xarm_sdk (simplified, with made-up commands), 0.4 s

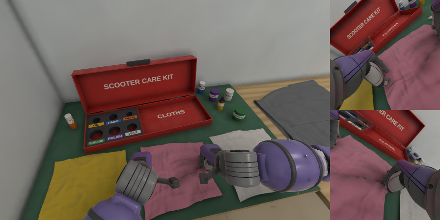R 601 -54 15, 1 0 -100, 97 -26 1, 0, tips 13 49 121, 22 52 124, 4 54 125, -13 50 122. L 654 138 16, 1 0 -100, -96 26 -1, 12, tips 15 -29 124, 22 -61 127, 4 -49 126, -13 -47 122. Base. Camera 395 188 550, 67 -30 -68, -40 -92 0
right.set_servo_cartesian([600.6, -53.9, 15.2, 179.7, -0.2, 74.9])
right.set_gripper_position(0)
right.move_thumb(13.2, 49.3, 120.6)
right.move_index(21.6, 51.9, 124.2)
right.move_middle(3.8, 54.0, 124.5)
right.move_ring(-12.5, 49.8, 122.2)
left.set_servo_cartesian([653.8, 138.4, 16.1, -179.3, 0.1, -105.2])
left.set_gripper_position(102)
left.move_thumb(15.4, -28.7, 124.4)
left.move_index(21.7, -61.0, 126.7)
left.move_middle(3.6, -49.5, 125.8)
left.move_ring(-12.5, -47.4, 122.2)
base.move(0.0, 0.0, 0.0)

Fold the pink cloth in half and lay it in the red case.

right.set_servo_cartesian([600.4, -54.3, 13.5, 179.8, -0.1, 74.8])
right.move_thumb(20.4, 79.3, 101.2)
right.move_index(19.0, 32.1, 113.9)
right.move_middle(5.0, 42.2, 119.0)
right.move_ring(-12.4, 50.1, 122.0)
left.set_servo_cartesian([652.7, 138.8, 11.8, -179.9, 0.2, -105.3])
left.set_gripper_position(0)
left.move_thumb(20.8, -72.6, 102.6)
left.move_index(19.4, -30.3, 112.4)
left.move_middle(5.0, -37.6, 117.9)
left.move_ring(-12.5, -47.8, 121.2)
